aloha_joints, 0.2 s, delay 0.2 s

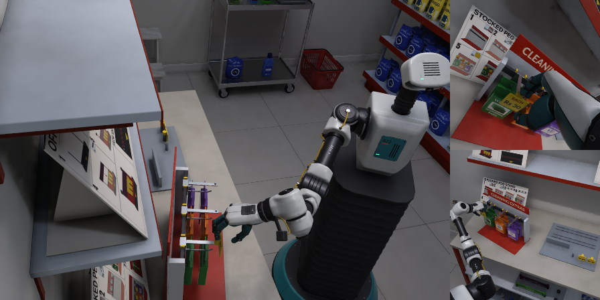R joints 68 12 55 -45 -92 55, 624 -488 256, 6 -31 -95, 18 -93 31, 37, tips 15 20 125, 23 71 125, 7 73 125, -10 40 66, -22 39 59. Torso joints 316. Base. Camera 1381 -403 1226, -75 -12 -65, -24 97 10
[1.186, 0.218, 0.958, -0.782, -1.614, 0.962, 0.38, 0.015, 0.020, 0.125, 0.023, 0.071, 0.125, 0.007, 0.073, 0.125, -0.010, 0.040, 0.066, -0.022, 0.039, 0.059, 0.316, 0.000, 0.000, 0.000]

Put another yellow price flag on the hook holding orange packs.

[1.214, 0.217, 0.949, -0.775, -1.635, 0.944, 0.38, 0.015, 0.020, 0.125, 0.023, 0.072, 0.126, 0.007, 0.073, 0.125, -0.010, 0.040, 0.066, -0.021, 0.039, 0.059, 0.316, 0.000, 0.000, 0.000]
